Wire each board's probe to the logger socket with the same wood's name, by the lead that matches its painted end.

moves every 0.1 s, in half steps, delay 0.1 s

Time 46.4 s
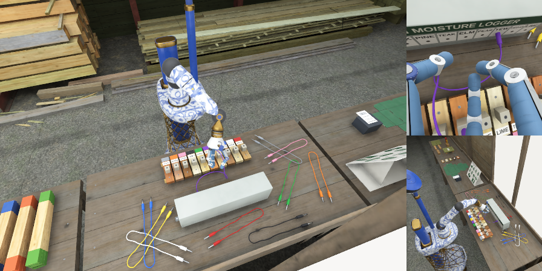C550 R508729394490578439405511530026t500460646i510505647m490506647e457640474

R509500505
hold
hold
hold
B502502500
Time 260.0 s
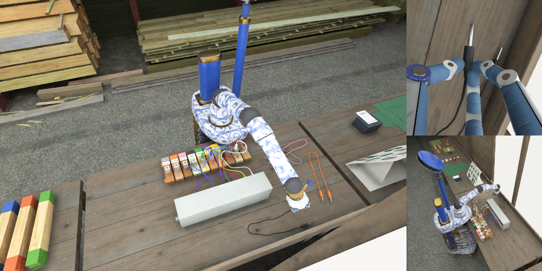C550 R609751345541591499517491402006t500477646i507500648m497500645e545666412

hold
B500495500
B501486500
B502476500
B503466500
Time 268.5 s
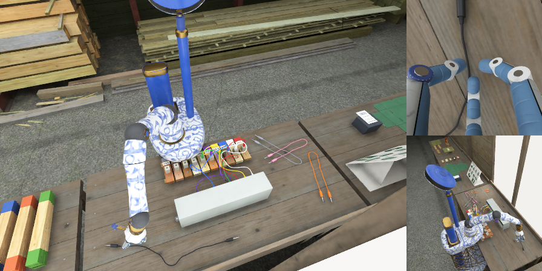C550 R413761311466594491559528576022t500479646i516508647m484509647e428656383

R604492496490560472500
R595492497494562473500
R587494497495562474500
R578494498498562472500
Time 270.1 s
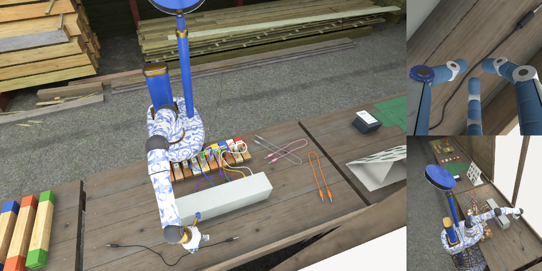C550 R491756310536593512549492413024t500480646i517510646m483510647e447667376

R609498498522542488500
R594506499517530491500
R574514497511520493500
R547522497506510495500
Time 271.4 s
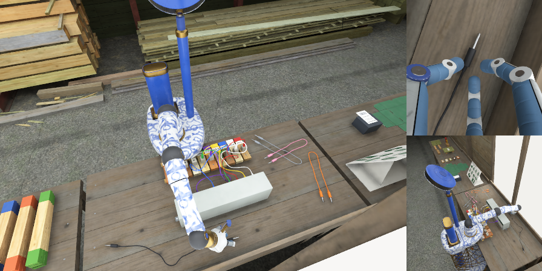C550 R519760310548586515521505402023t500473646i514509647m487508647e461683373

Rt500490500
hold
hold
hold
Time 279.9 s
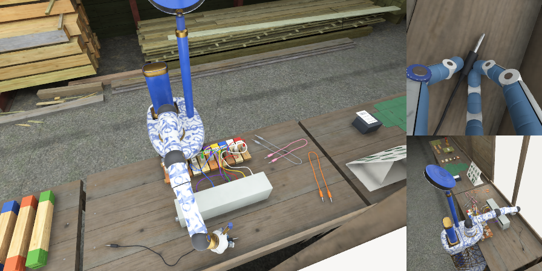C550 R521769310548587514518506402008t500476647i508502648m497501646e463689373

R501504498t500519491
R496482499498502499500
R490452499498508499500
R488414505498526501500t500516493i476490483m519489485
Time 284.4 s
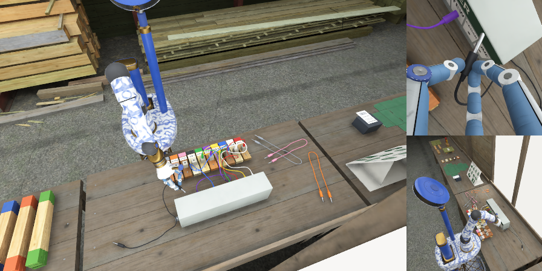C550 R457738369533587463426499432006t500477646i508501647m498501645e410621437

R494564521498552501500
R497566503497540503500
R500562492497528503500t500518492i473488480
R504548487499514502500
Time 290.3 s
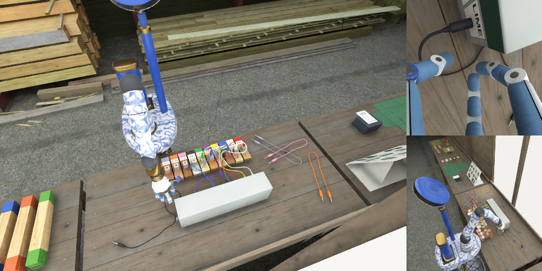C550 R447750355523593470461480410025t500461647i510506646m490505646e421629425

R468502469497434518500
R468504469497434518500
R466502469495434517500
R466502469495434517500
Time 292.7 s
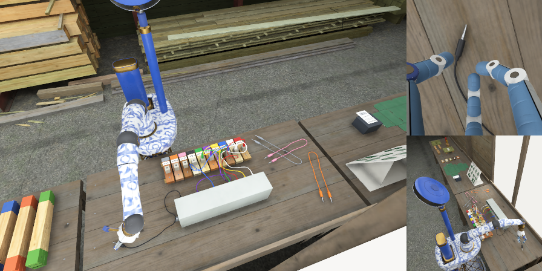C550 R402754314456590505542516589025t500461647i510506646m490505646e413674388

R486528485510484509500
R492530491
R497518497499500502500
hold
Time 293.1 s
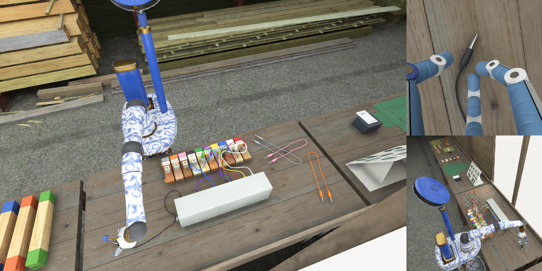C550 R399760311450586506531512594025t500461647i510506646m490505646e414687385

R500500500
hold
R498502499t500503500i498499500m502499500
R494518500t500505500i496498500m504498500
R489536501500498500500t500505500m504498500
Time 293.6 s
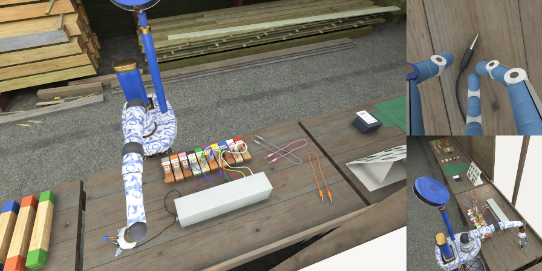C550 R399761311449586506531512594023t500462647i509505646m491505646e414688385

R490540499t500505500i496498500m504498500
R492534500t500505500i496498500m504498500
R496526501t500505500
R498516499t500505500
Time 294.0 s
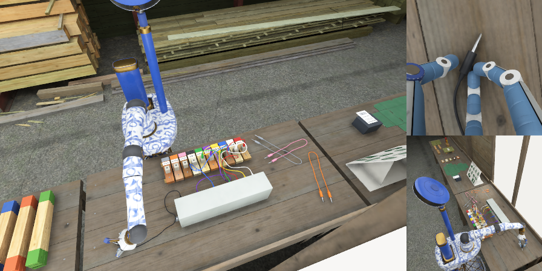C550 R397769311449586505531512594014t500469647i507503648m495502647e413693384

R498512501t500505500
R496510501t500505500
Rt500501500i493498497m499501501
Rt500508497i484493491m507496495
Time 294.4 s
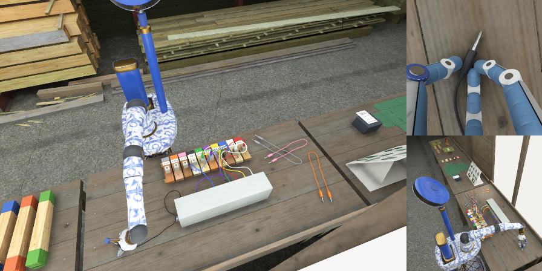C550 R397770311449586505530513594009t500474647i509503649m498501645e413693384

Rt500515493i476488483m516491488
Rt500519491i470485478m521489483
Ri471487479
hold
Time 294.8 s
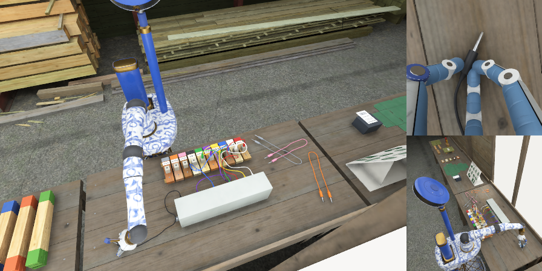C550 R397770311449586505531512594006t500476645i508501648m499500644e413694384

hold
R507478504
R517452513498500499500
R529436534490504499500
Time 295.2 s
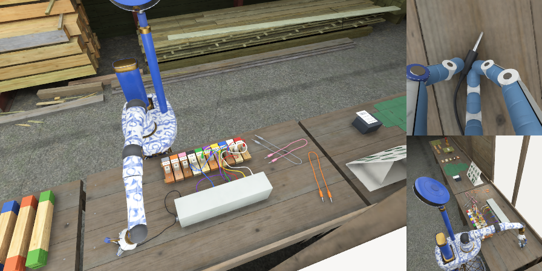C550 R398767311449586505531512594006t500476645i508500648m499500644e414692384

R541434556484508497500t500512496i478491486m515493490
R553442574481508494500t500512495i477491485m516492489
R561454589479508494500t500514494i475489482m518491487
R569460596481510494500t500517493i473488480m520490485
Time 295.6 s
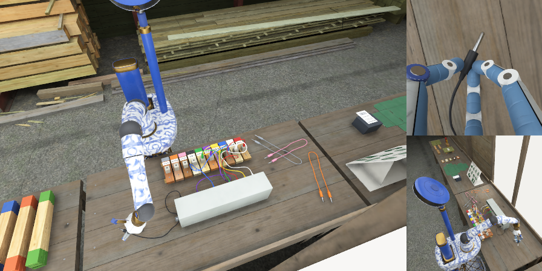C550 R407754325451587496535524590006t500476646i508501648m498500645e418663393

R577462590481512494500t500517492i472487479m521489483
R584462580481510494500
R593460572483510495500t500517492
R597458565483510493500e539460564
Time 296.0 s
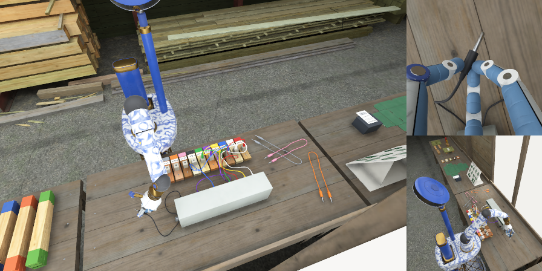C550 R425746343455588485543536583006t500476646i508500648m498500644e425643409

R602456558483510493500
R603456554483508493500
R603456552483508493500
R604456550480510490500
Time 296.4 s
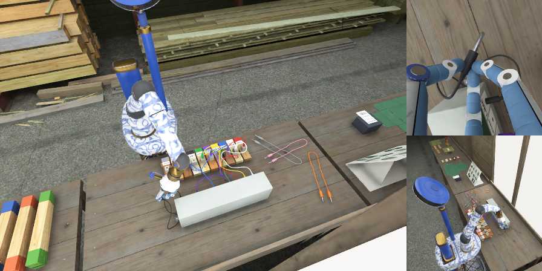C550 R447736356459588476550544574006t500476646i508500648m498500644e433635423

R603456548477512487500
R590462546470514482500t500514494i475489483m518491487
R575470542463518478500t500511496i478491486m515493490
R564476538459520471500t500512495i477491485m516492489
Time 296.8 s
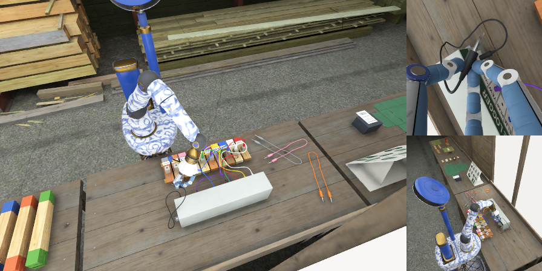C550 R468727367465586462563552558006t500476646i508501648m498500645e438631435

R556482536456522466500t500514494i475489482m518491487
R563480548457520464500t500517492i473488479m520489484
R577474563459518463500i472487478m521489483
R564470584462516461500t500517492
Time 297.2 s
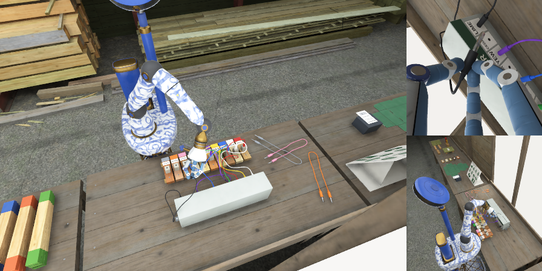C550 R482722376479577439583547531006t500476646i508501648m498500645e440627447

R534470602465514462500
R501472613471512464500
R475476616474510467500
R463480610477510466500
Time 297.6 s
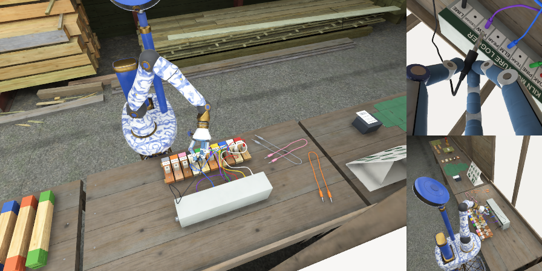C550 R487715402494562422596524512006t500476646i508500648m498500644e433621465

R459486602474510461500
R469524576479508466500
R483578541491504483500
R495604515497502495500
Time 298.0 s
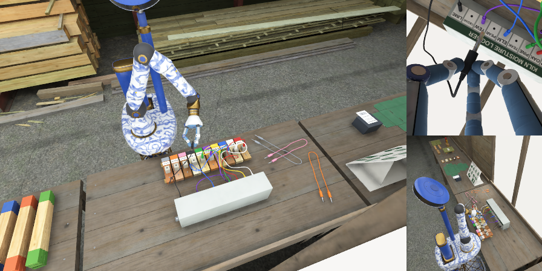C550 R481721418504551414600503506006t500476646i508500648m498500644e433622472

R496596505
R495570503e561540519
R498548501
R498530499
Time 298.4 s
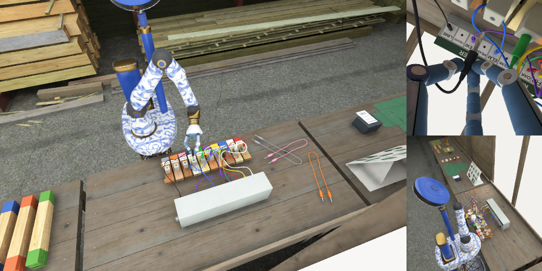C550 R480736419503550414600503505006t500476646i508500648m498500644e446629475

Rt500514494i475489483m518491487
Rt500511496i478491486m515492490
R500498500
Rt500512495
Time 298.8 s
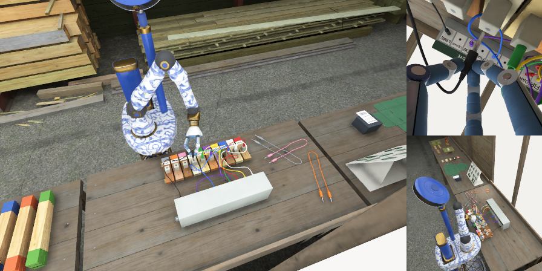C550 R480739419503551414600503505006t500476646i508501648m498500645e449632476

R502500501499500498500
R501502502497500495500
R501506502497500495500
R501510502
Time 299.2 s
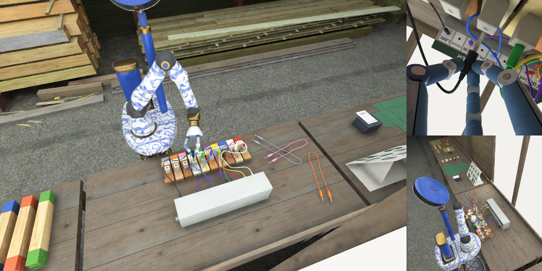C550 R481740419505549413600500505007t500476646i508501648m498500645e450633477

R500510500
R500510500
hold
R500502500
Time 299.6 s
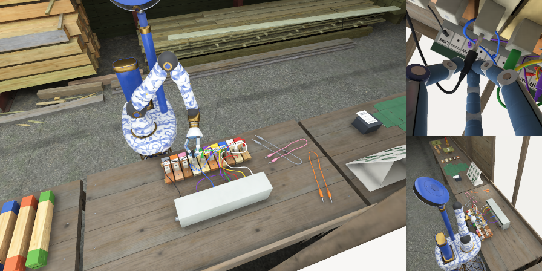C550 R481742419505549413600500505007t500476646i508501648m498500645e452634477

hold
hold
R500500500
R500508500t500518492i471487478m523488482
R500516500t500522489i467485473m526486478
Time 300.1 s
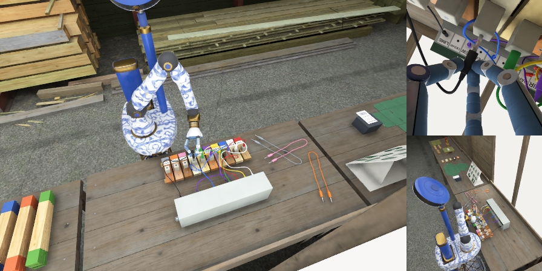C550 R481742419505549413600500505007t500476646i508501648m498500645e452634477

R500520500i467485472m526486477
R500522500t500523488i466484470m528485475
R500522500t500526486i463483465m531484470
R500520500t500529483i460481460m534482465
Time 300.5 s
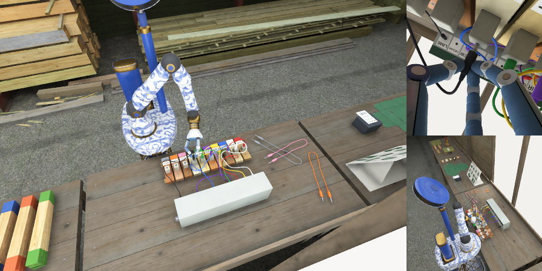C550 R481746419505549413600500505006t500477645i507500648m498500645e456637478

R500522500t500530482i460481458m535482463
R501524498
Rt500529483
hold
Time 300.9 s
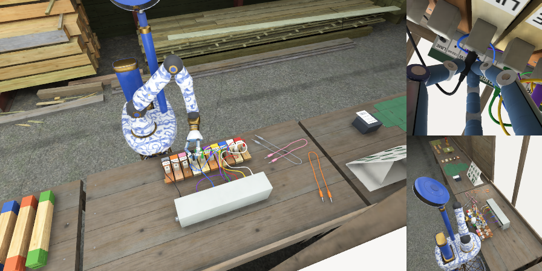C550 R481748419504549413600500505005t500478645i506500647m498500645e458640479

hold
R502510501
hold
R500502500
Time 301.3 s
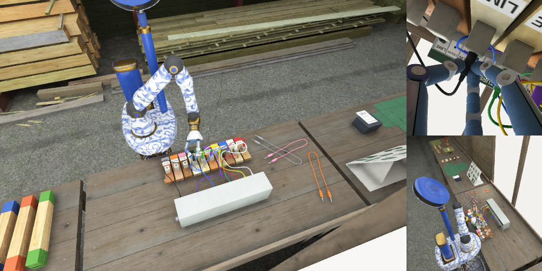C550 R481749419504549413600500505005t500478645i506500647m497500645e458640479

R500496500
hold
Rt500527485i462482462m533482467
R502498501t500528484i461481460m534482465
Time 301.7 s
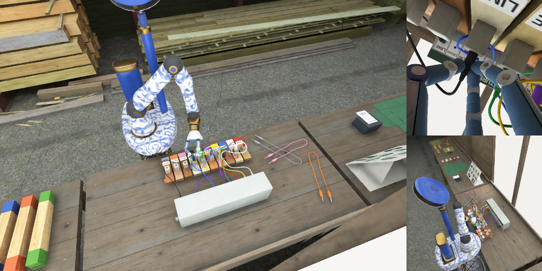C550 R481749419505549413600500505005t500478645i507500648m498500645e458639478

Rt500529483i460481458m535481463
Rt500512494i472488476m522489481
Rt500481500i504506499m492506502
R500498500t500482499
Rt500482498
Rt500492500i501503500
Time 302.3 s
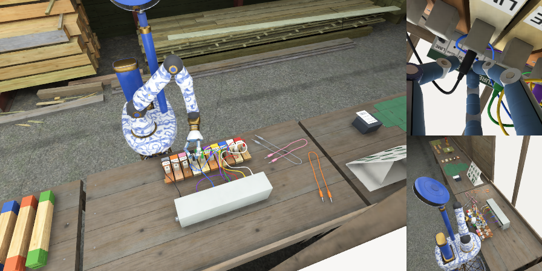C550 R481748419505549413600500505018t500465645i509503646m494502645e458639478

Rt500500502
Rt500503503
hold
hold
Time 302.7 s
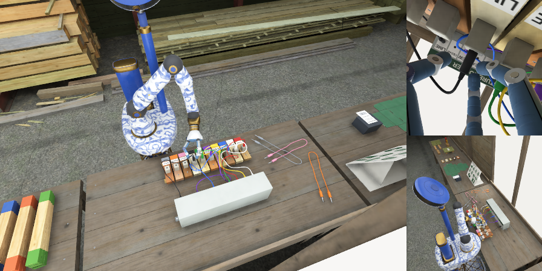C550 R481748419505549413600500505026t500459646i510506646m490505647e457639478

hold
hold
R502488515
R503476532499500502500
R502456540502498509500
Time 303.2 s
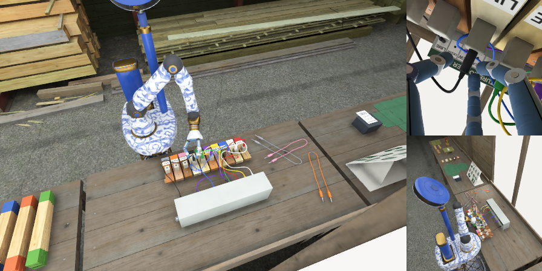C550 R481747421505549413600500505026t500460647i510506646m490505647e457638479

R504440537505496518500
R502438521506494523500
R500446506506492523500
R501458498505494518500
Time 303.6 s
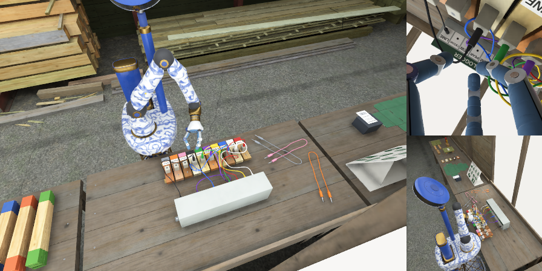C550 R481736428502552415599511509026t500460647i510506646m490505647e446630478

R501470498504496514500
hold
R500496500
R500500500500500500500
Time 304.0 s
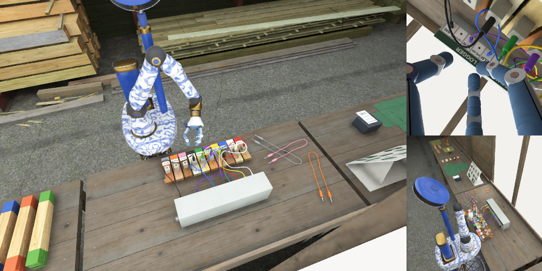C550 R481729428499555417597521513026t500460647i510506646m490505647e440625475

hold
hold
B500502500
B500505500
B501509500
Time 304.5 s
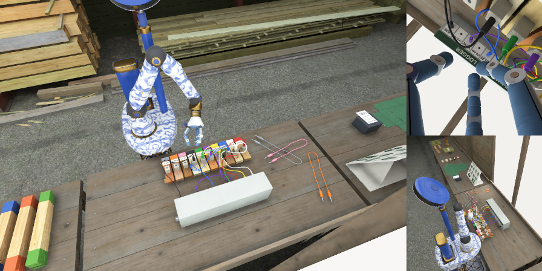C550 R481729428499555417597521513026t500460647i510506646m490505647e440625475

B501513500
B501517500
B501520500
B502523500
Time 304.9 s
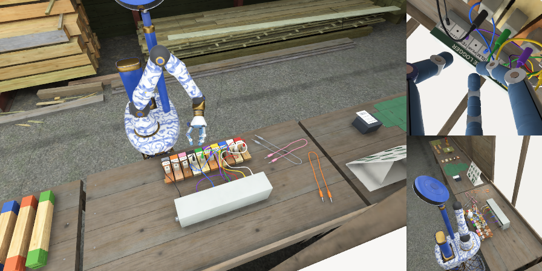C550 R487729429499555417597521513026t500460647i510506646m490505647e446625476

B502527500
B502530500
B502533500
B502536500
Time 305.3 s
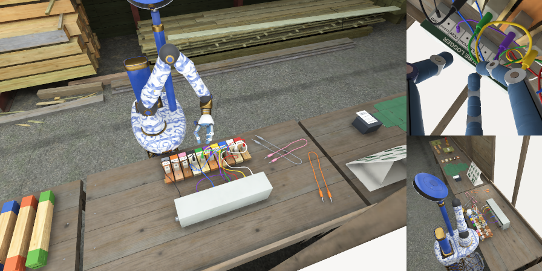C550 R498729432499555417597521513026t500460647i510506646m490505647e457625479

B502538500
B503540500
B503542501
B503544501
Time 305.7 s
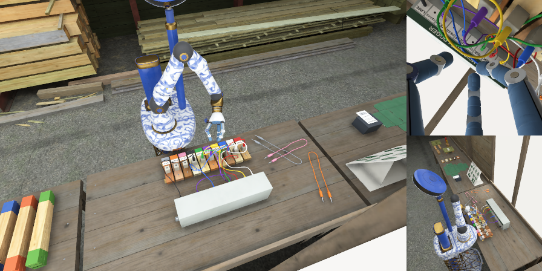C550 R514729436499555417597521513026t500460647i510506646m490505647e473625483

B503546500
B503548500
B503548500
B503549500
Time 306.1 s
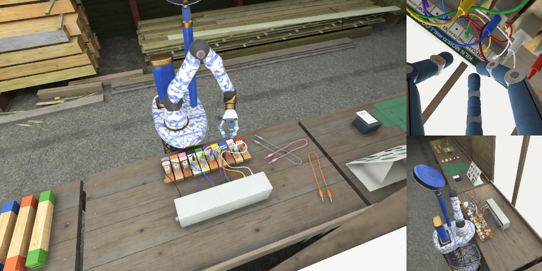C550 R534729441500555417597521513026t500460647i510506646m490505647e493625488

B503549500
B503549500
B503549500
B503549500
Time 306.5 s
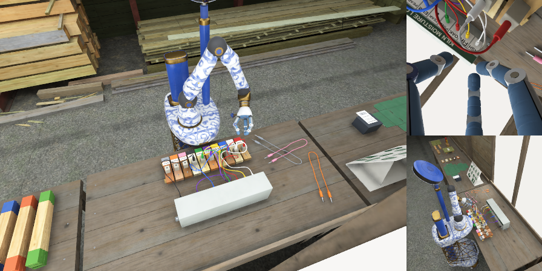C550 R555729447500555417597521513026t500460647i510506646m490505647e514625493

B504548500
B503547500
B503546501
B503544501
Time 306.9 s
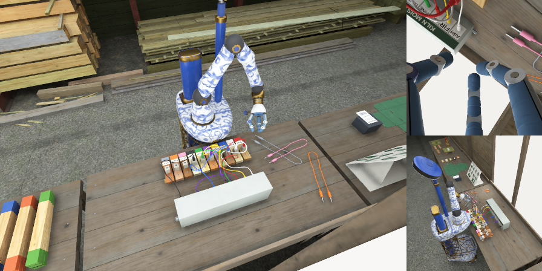C550 R576729452499555417597521513026t500460647i510506646m490505647e535625499

B503542500
B502540500
B502538500
B502535500
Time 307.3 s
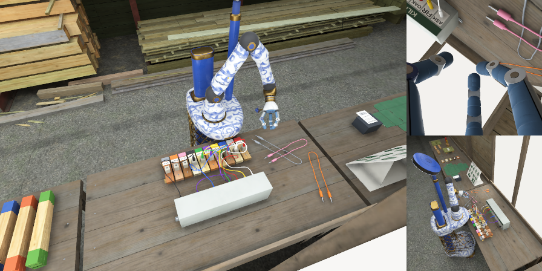C550 R594729457500555417597521513026t500460647i510506646m490505647e553625503

B503532500
B502529500
B502527500
B501523500
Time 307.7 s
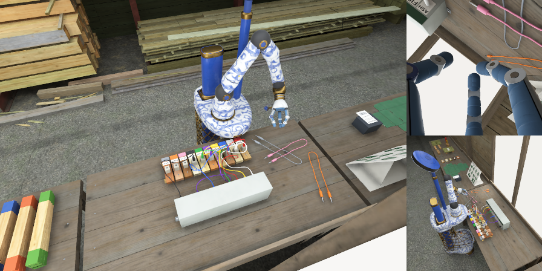C550 R608729460500555417597521513026t500460647i510506646m490505647e567625507

B501520500
R498498499 B501516500
B501512500
B501508500
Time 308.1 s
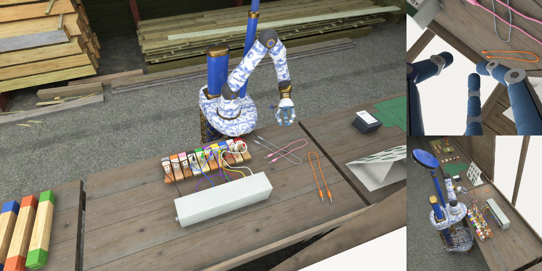C550 R617729463500555417597521513026t500460647i510506646m490505647e576625509

B501505500
hold
hold
hold
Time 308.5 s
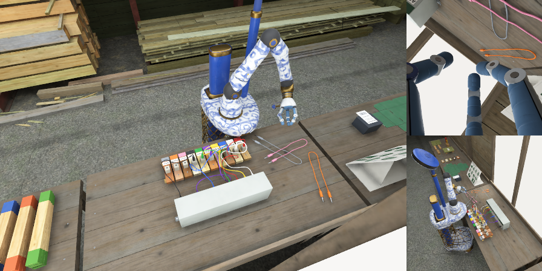C550 R620729463500555417597521513026t500460647i510506646m490505647e578625510

R487502473505496512500
R476506447509490526500
R467512429515482540500
R463516422522474553500
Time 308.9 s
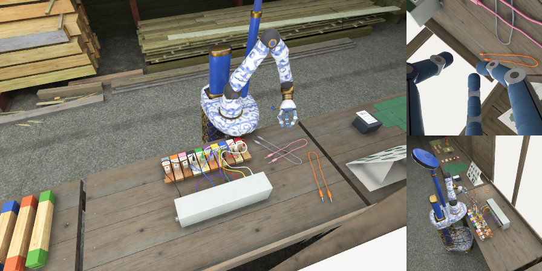C550 R617730457497558418594529517026t500460647i510506646m490506647e577624507

R467518429526470558500
R474518442528468559500
R478520454531466557500
R482522463532464554500
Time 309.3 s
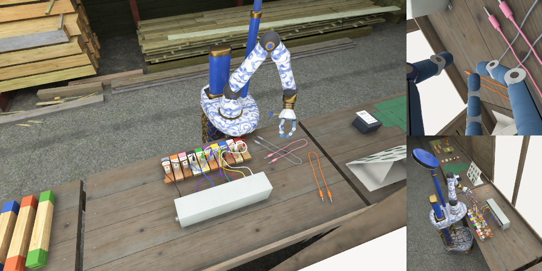C550 R610734442487568428568559544026t500460647i510506646m490506647e575623497

R486524471534462552500
R489526476535460550500
R489528480536458546500
R492530485539458543500
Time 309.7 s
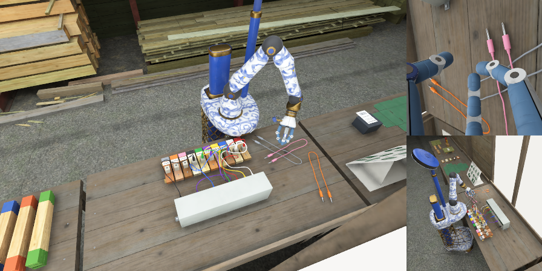C550 R606740435476577441526563573026t500460647i510506646m490506647e577626489

R495532488542458542500
R495534490542456540500
R495534490543454536500
R495536490545456532500
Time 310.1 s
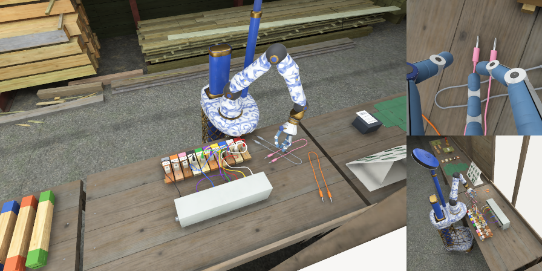C550 R605747433466584457482539590026t500460647i510506646m490506647e580630478

R496540493539464524500
R496540493526474516500
R497538495514486508500
R498534499506494502500
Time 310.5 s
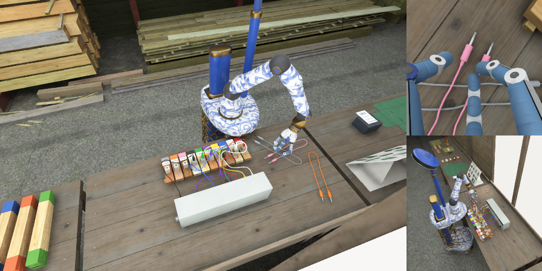C550 R603756431459586470452508588026t500460647i510506646m490506647e583637468

R500520500
hold
hold
hold
